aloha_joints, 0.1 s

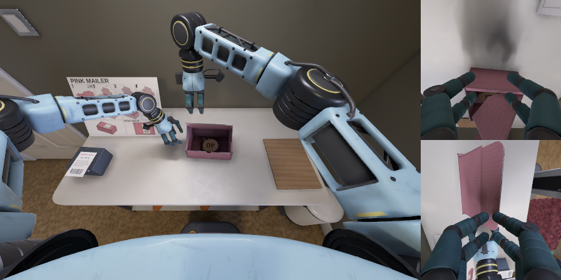R joints 94 -5 -80 51 94 -104 -122, 503 50 289, -14 0 -99, -99 1 14, 4, tips 19 -10 131, 19 10 131, -19 10 131, -19 -11 131. L joints 95 43 -119 89 112 -51 -142, 512 157 104, 2 -34 -94, 100 5 0, 48, tips 18 32 131, 19 -32 131, -19 -32 131, -19 31 131. Torso joints 696. Base. Head 0 55. Camera 127 1 635, 57 0 -82, 0 -100 0
[1.658, 0.749, -2.070, 1.556, 1.948, -0.892, -2.483, 0.43, 0.018, 0.032, 0.131, 0.019, -0.032, 0.131, -0.019, -0.032, 0.131, -0.019, 0.031, 0.131, 1.644, -0.092, -1.402, 0.885, 1.642, -1.819, -2.130, 0.04, 0.019, -0.010, 0.131, 0.019, 0.010, 0.131, -0.019, 0.010, 0.131, -0.019, -0.011, 0.131, 0.696, 0.000, 0.000, 0.000, 0.000, 0.962]

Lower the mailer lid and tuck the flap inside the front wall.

[1.652, 0.740, -2.068, 1.546, 1.951, -0.893, -2.488, 0.43, 0.018, 0.032, 0.131, 0.019, -0.032, 0.131, -0.019, -0.032, 0.131, -0.019, 0.031, 0.131, 1.636, -0.092, -1.403, 0.883, 1.643, -1.818, -2.127, 0.04, 0.018, -0.010, 0.131, 0.019, 0.010, 0.131, -0.019, 0.011, 0.131, -0.019, -0.010, 0.131, 0.696, 0.000, 0.000, 0.000, -0.003, 0.961]
